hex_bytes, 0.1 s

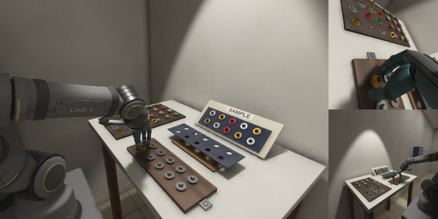R -71 332 504, 0 100 0, 24 0 97, 43, tips 12 11 105, 18 67 106, 4 67 105. Base. Camera 359, 0 38 93, 100 0 0

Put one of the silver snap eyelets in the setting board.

82F87E796800800800762800800800800800800800800800800800800
